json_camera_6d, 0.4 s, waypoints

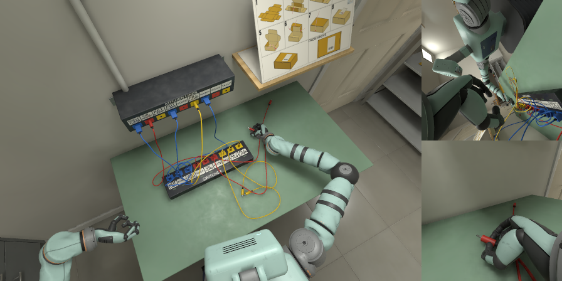R 219 -55 1137, -65 4 76, 43 -81 41, 2, tips 15 29 89, 15 48 92, 5 38 53. L -259 258 702, 37 -47 80, -91 -35 22, 13, tips 14 -21 90, 14 -57 91, 5 -37 62. Base. Camera 1806, -3 -47 -88
{"right": {"position": [0.219, -0.055, 1.137], "rotation": [-0.629, -0.590, -0.506, 0.428, -0.806, 0.409], "gripper": 0.002, "thumb": [0.015, 0.029, 0.089], "index": [0.015, 0.048, 0.092], "middle": [0.005, 0.038, 0.053]}, "left": {"position": [-0.259, 0.258, 0.702], "rotation": [-0.177, 0.810, 0.559, -0.911, -0.350, 0.219], "gripper": 0.013, "thumb": [0.014, -0.021, 0.090], "index": [0.014, -0.057, 0.091], "middle": [0.005, -0.037, 0.062]}, "base": [0.000, 0.000, 0.000]}

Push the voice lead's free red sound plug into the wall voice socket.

{"right": {"position": [0.198, -0.075, 1.061], "rotation": [-0.551, -0.685, -0.476, 0.470, -0.727, 0.501], "gripper": 0.000, "thumb": [0.017, 0.037, 0.086], "index": [0.017, 0.040, 0.087], "middle": [0.005, 0.038, 0.053]}, "left": {"position": [-0.260, 0.258, 0.701], "rotation": [-0.179, 0.810, 0.558, -0.911, -0.351, 0.218], "gripper": 0.013, "thumb": [0.014, -0.021, 0.090], "index": [0.014, -0.057, 0.091], "middle": [0.005, -0.037, 0.062]}, "base": [0.000, 0.000, 0.000]}
